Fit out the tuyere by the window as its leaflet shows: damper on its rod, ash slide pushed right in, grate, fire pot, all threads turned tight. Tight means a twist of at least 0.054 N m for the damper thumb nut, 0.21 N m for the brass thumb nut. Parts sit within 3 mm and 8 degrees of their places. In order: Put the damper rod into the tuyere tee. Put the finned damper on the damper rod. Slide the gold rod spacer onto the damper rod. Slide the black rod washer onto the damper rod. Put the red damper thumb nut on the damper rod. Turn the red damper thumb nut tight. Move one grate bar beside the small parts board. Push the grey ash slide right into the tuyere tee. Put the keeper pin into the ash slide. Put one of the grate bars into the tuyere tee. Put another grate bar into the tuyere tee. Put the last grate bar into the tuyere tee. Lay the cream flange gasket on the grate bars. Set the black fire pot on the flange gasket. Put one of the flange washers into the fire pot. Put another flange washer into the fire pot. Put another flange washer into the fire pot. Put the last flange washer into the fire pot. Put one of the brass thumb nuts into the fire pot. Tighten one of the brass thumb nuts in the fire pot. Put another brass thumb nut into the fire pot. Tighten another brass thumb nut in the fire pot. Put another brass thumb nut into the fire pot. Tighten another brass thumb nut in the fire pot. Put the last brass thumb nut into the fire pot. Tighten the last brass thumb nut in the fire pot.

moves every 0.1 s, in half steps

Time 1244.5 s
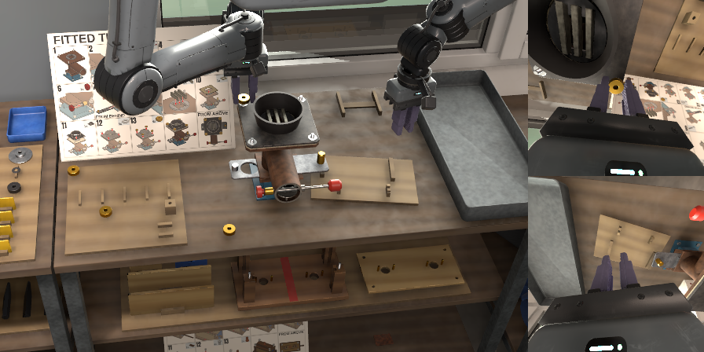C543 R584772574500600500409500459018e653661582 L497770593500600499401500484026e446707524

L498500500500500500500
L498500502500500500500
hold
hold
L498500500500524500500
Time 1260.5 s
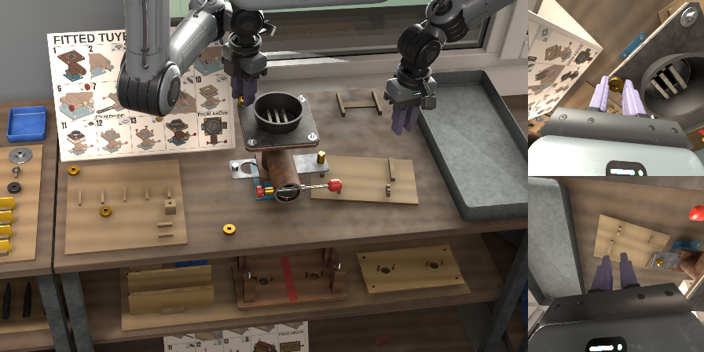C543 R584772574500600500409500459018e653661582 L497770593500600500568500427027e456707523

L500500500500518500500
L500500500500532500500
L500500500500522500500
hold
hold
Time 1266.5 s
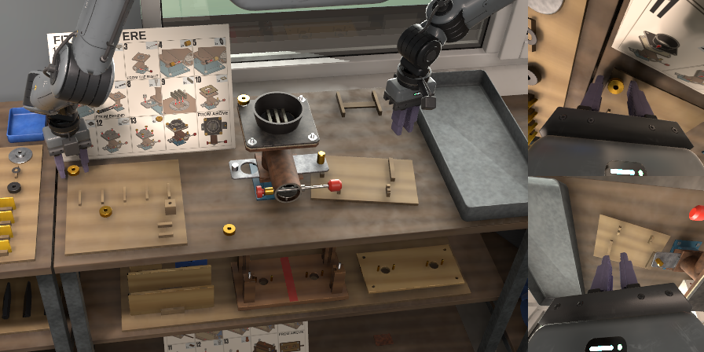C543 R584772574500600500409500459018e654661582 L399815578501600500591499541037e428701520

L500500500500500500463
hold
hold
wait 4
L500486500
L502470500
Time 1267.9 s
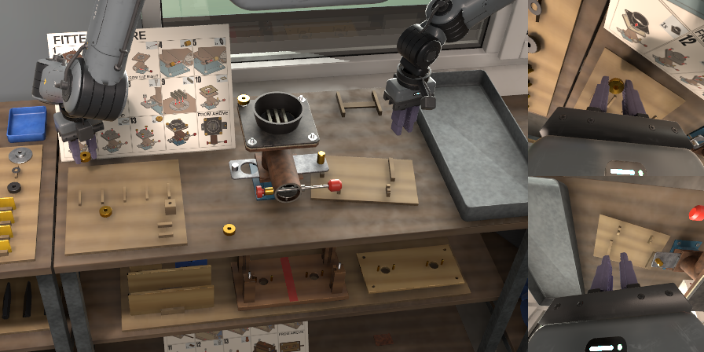C543 R584772574500600500409500460018e653661582 L409801576500600500585500553027e435700509

L575450489498472500500e573502459
L583448487500470500500e579498457
L585448487500468500500
L587448488500466500500
L587448488500466500500
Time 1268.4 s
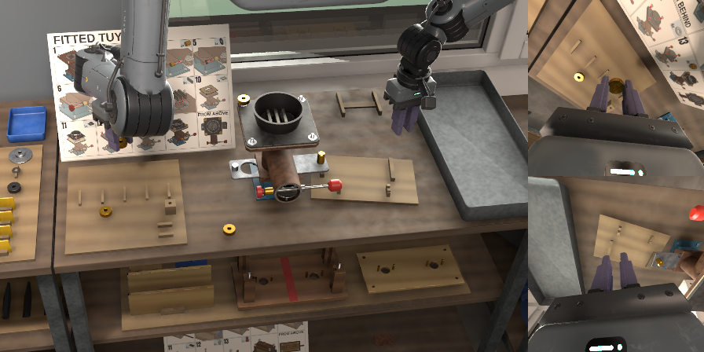C543 R584772574500600500409500460018e654661582 L432786572500600500565500576027e456699497

L589450488500466498500
L589452488500466498500
L591456488500466500500
L591458488500466500500
L591460488500466500500
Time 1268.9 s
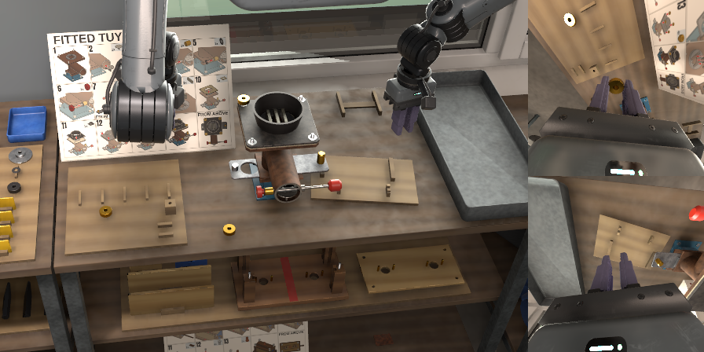C543 R584772574500600500409500459018e654661582 L457773568500600500537500593027e458690484

L593462488500466500500
L593466488500466498500
L595468488500464498500
L597472486500466498500
L589474486500468498500
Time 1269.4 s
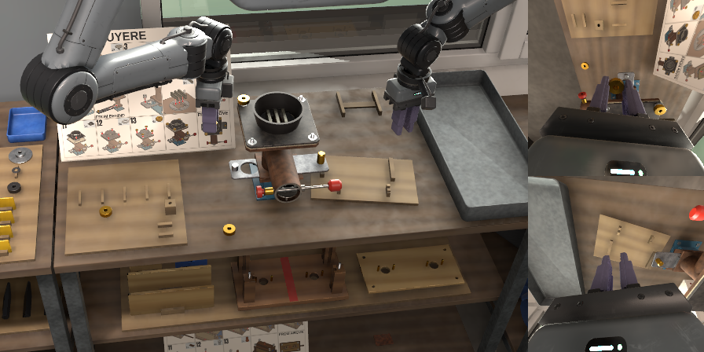C543 R584772574500600500409500459018e654661582 L482764564499600501504499600027e424690496

L589476488500468498500
L587480488498468498500
L579488491498472500500
L571494491500476500500
L544506497500484498500
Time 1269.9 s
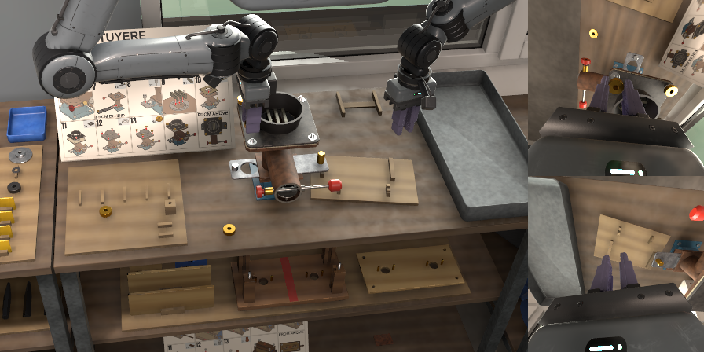C543 R584772574500600500409500460018e654661582 L502761561499600501477499597027e420698524

L520516501
L506514498
L502506502502500500500
hold
hold
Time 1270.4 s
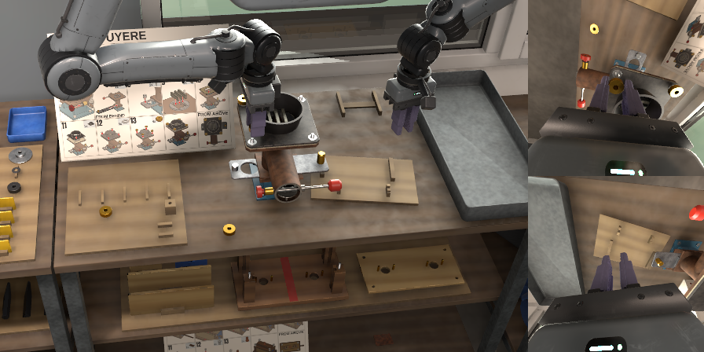C543 R584772574500600500409500459018e654661582 L504763560500600501475499597027e422699524

hold
hold
hold
L496510502
L492520501498500498500
L492522499
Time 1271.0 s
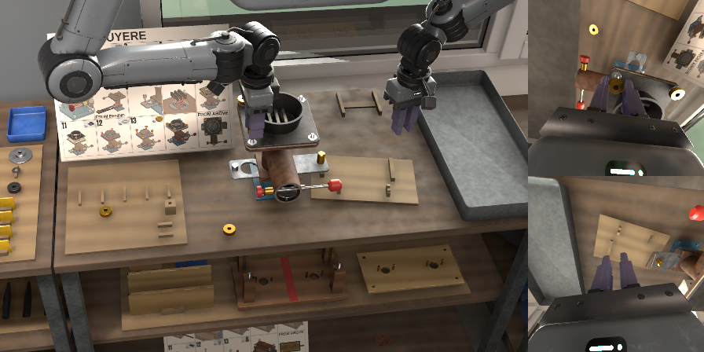C543 R584772574500600500409500460018e654661582 L503766561500600500476500597027e423699520

L496518498500500498500
L498516504
L500512502
L502506500
L502502500
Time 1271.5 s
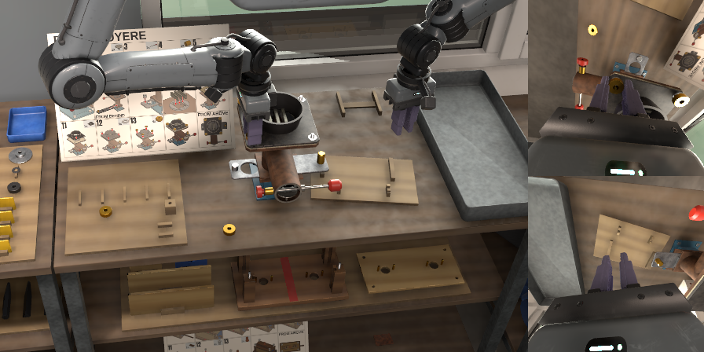C543 R584772574500600500409500460018e654661582 L502769561501600500476500597027e424699517

hold
hold
L502502500502522500500
L502502500502548500500
L502502500502574500500
L502502500502594500500
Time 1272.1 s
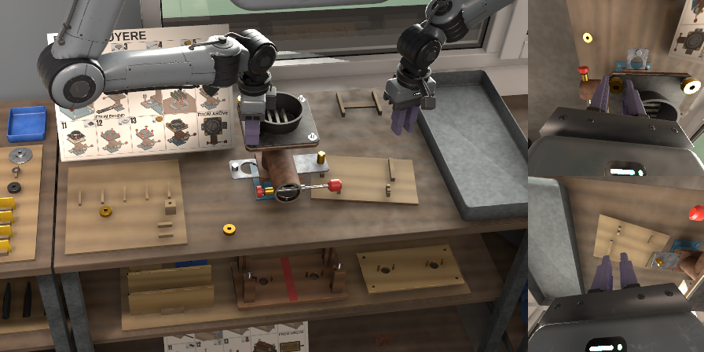C543 R584772574500600500409500459018e654661582 L502769561501600500509500600027e424699517

L502502500502602500500
L502502500502604500500
L502502500502606498500
L502502500504606498500
L502502500504606498500
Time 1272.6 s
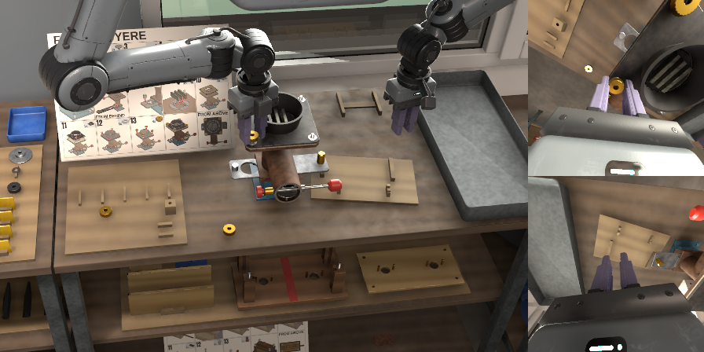C543 R584772574500600500409500459018e654661582 L502769561501600500588499547027e425699517

L502502500502606500500
L502502500502606500500
L502502500502604498500
L502502500502604500500
L502502500502606500500
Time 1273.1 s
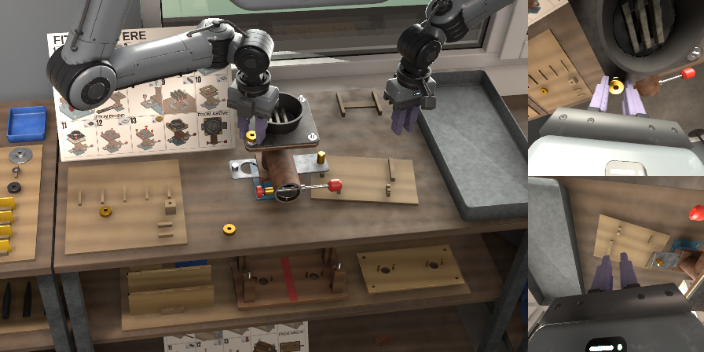C543 R584772574500600500409500459018e654661582 L502769561501600500587499451027e428701520

L502502500502606500500
L502502500502602500510e502506530
L500502500502584500506
L500502500502560500500e496504524
L500502500502532500500
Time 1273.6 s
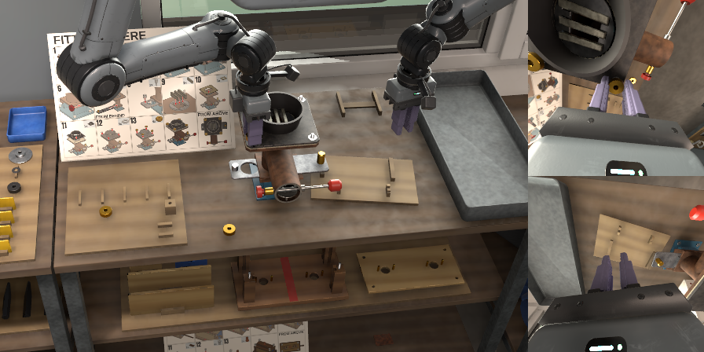C543 R584772574500600500409500459018e653661582 L502770561502600500523500403031e431703525

hold
L500500502500502500500
hold
hold
hold
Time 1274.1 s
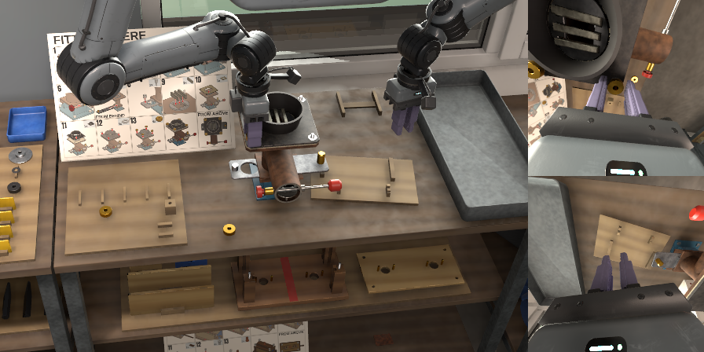C543 R584772574500600500409500460018e654661582 L502770560502600500518500402033e431703526

L502496502500500502500
L500494500500496502500
L500496496500478502500
L496498500500454502500
L500500500500428500500
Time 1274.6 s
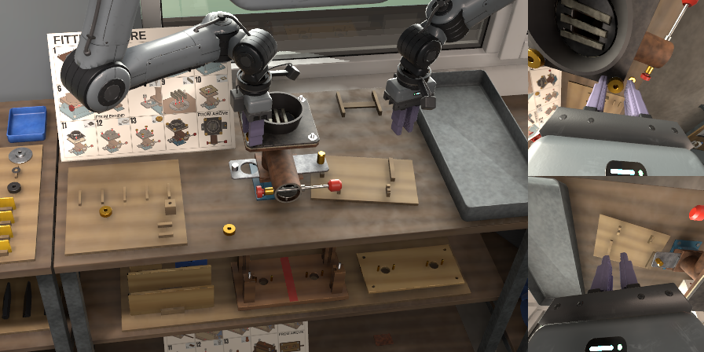C543 R584772574500600500409500460018e653661582 L502769560500600500536500407033e433703521

L500500500500408500500
L498500502500400500500
L500500500500398500500
L500500500500398500500
L500498500500398500500
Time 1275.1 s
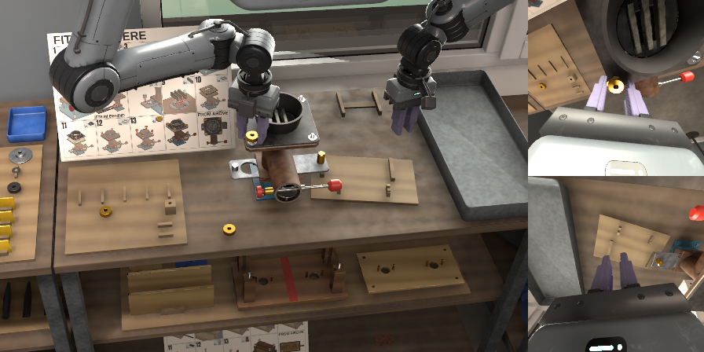C543 R584772574500600500409500459018e654661582 L502769561500600500594500465033e429701518

L500498500502398500500
L500500500502398500500
L500500502500398500500
L500500500500398500500
L500500498500398500500
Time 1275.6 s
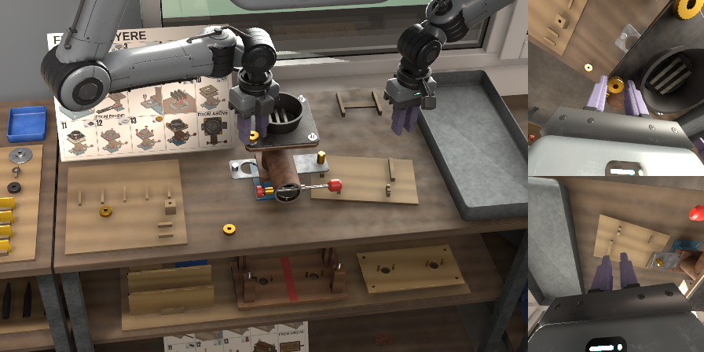C543 R584772574500600500409500460018e654661582 L502769560500600500574500568033e425699517

L498500502500398500500
L500500500500398500500
L502500500502398500500
L500500500502398500500
L498500500500398500500
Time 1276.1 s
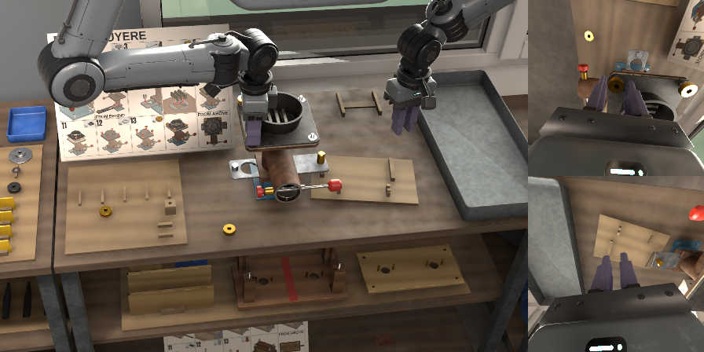C543 R584772574500600500409500460018e654661582 L502769561500600500483500599033e424699519

L500500500500398500500
L502500500500400500500
L500500500500398500500e513508511
L500500498500398500500
L502500500500398500500
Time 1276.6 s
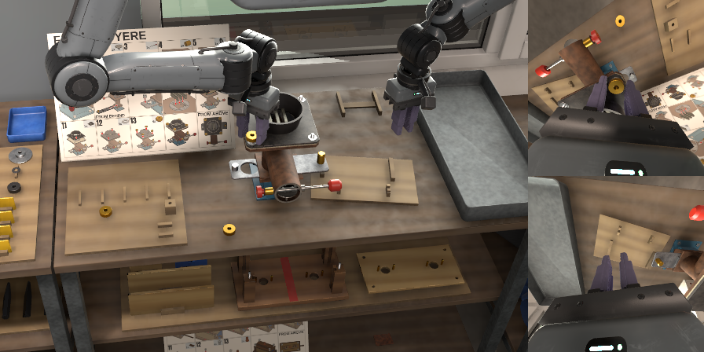C543 R584772574500600500409500459018e653661582 L502769560500600500413500549033e426700521

L500500502500402500467
L500500500500420500500
L500502500500442500500
L500502500500470500500
hold
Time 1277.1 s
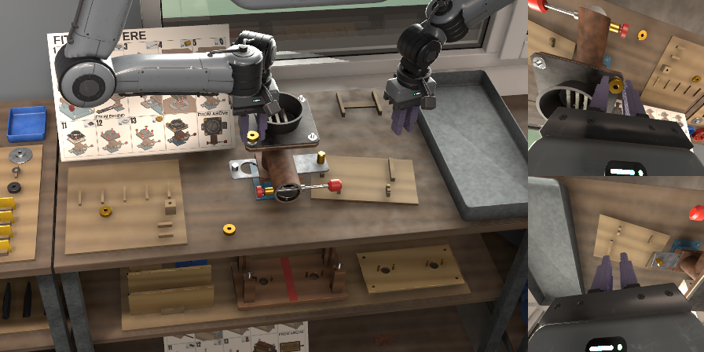C543 R584772574500600500409500459018e653661582 L502769560500600500403500476027e429701522

hold
hold
hold
L500502500500524500500
L500502500500552500500
L500502500500578500500
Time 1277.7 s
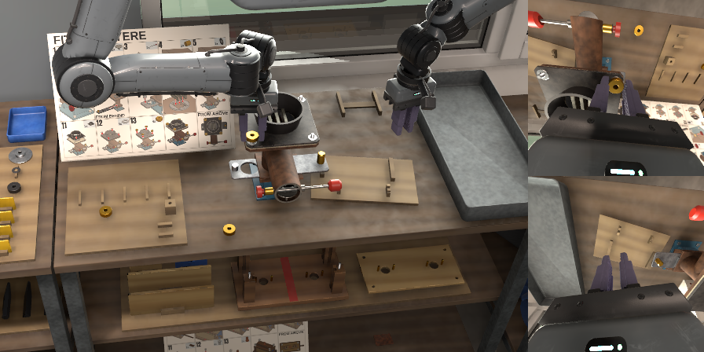C543 R584772574500600500409500459018e653661582 L502769560500600500400500500027e428701521

L500502500500598500500
L500502500500606500500
L500502500500608500500
L500502500500610500500
L500502500502610500500
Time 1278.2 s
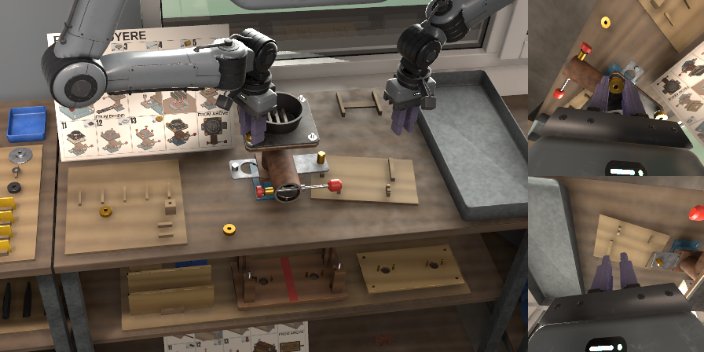C543 R584772574500600500409500459018e653661582 L502769561500600499438501578027e425699519

L502502500502608500500
L502502500500608500500
L502502500500608500500
L502502500502608500500
L502502498500608500500
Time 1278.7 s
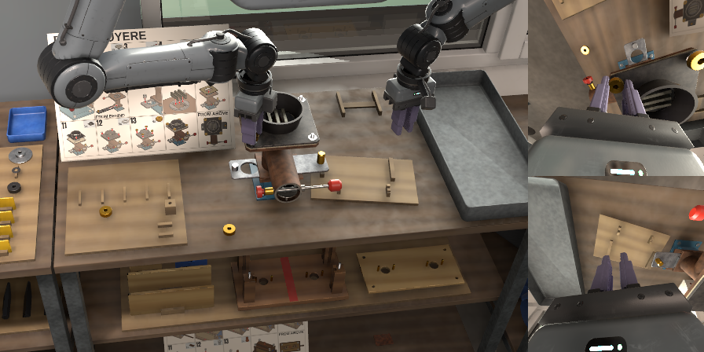C543 R584772574500600500409500460018e653661582 L502769561500600500534500594027e424698518

L502502498500608500500
L502502498500608500500
L502502498500608500500
L500502498500608500500
L500502498500608500500
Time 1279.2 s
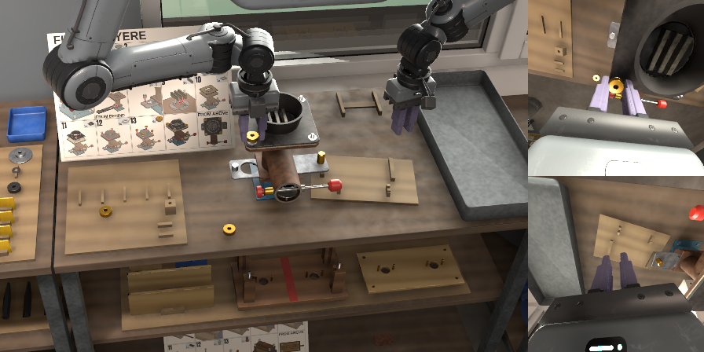C543 R584772574500600500409500460018e653661582 L502769561500600500600500510027e427700518

L500502498500610500500e506506504
L500502498500608500500
L500502498500608500500
L500502498500608500500
L500502498500608500500
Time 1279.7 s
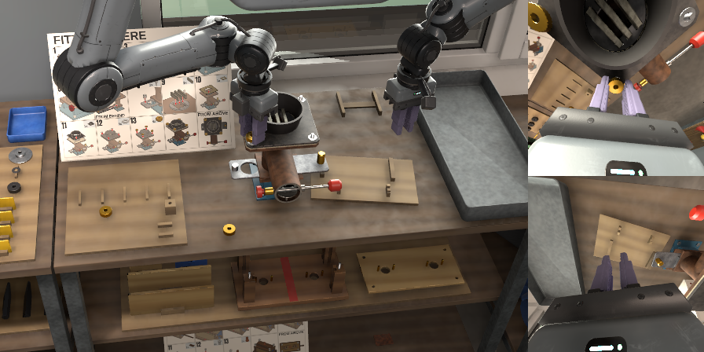C543 R584772574500600500409500460018e654661582 L502769561500600500560500420027e430702519

L500502498500604500510
L500502498500586500506
L500502500500562500500e503502508
L500502500500532500500
L498500500500512500500
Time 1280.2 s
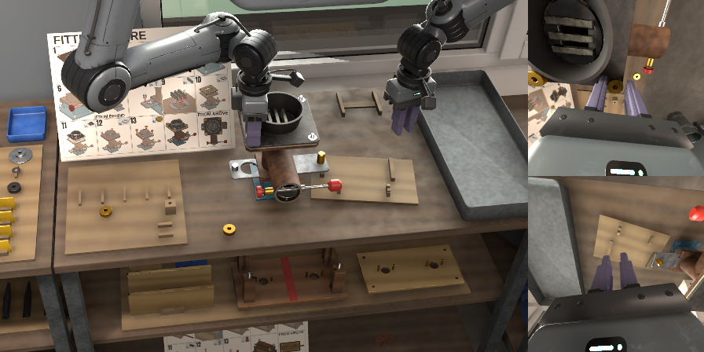C543 R584772574500600500409500459018e653661582 L502769560500600500506500400033e433703522

hold
hold
hold
hold
L500500500500478500500
L500500500500452500500
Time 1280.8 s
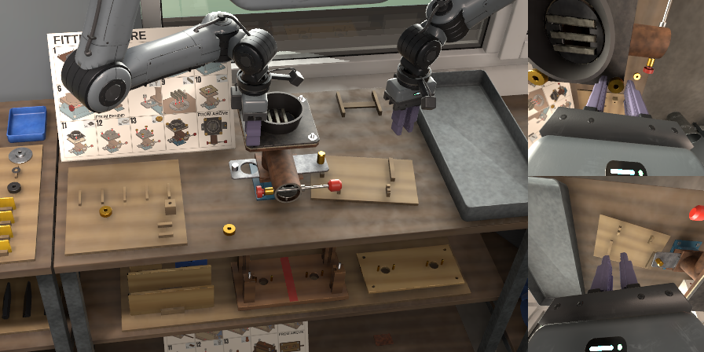C543 R584772574500600500409500459018e654661582 L502769561500600500512500401033e433703521

L500500498500426500500
L500502498500408500500
L500500500500400500500
L500498502500398500500
L500500500500400500500
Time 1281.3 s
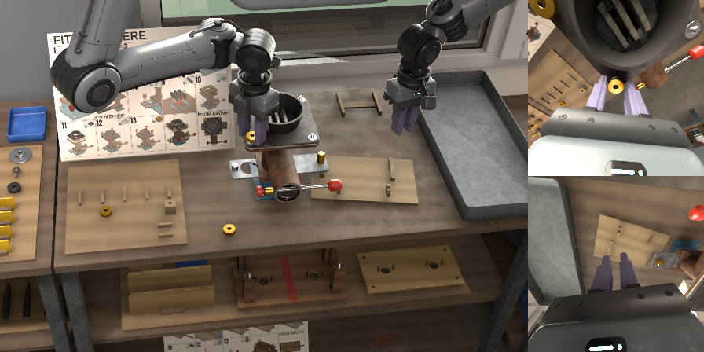C543 R584772574500600500409500459018e654661582 L502769561500600500578500437033e429701518

L500500500502400500500
L500500500502398500500
L500500502500398500500
L500500500500398500500
L500500500500400500500
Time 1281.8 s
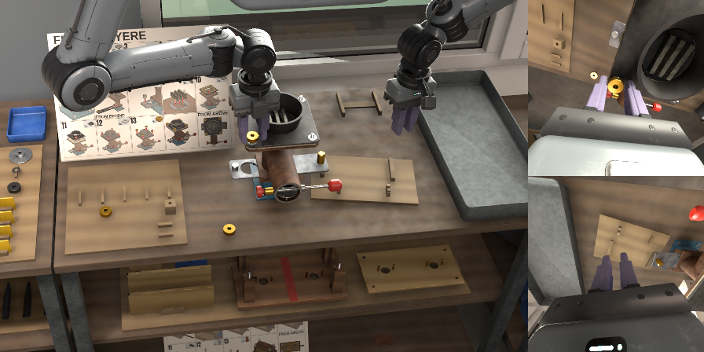C543 R584772574500600500409500460018e654661582 L502769560500600500592500540033e426699517

L498500500502400500500
L500500500502398500500
L500500502500398500500
L500500500500400500500
L500500498500400500500
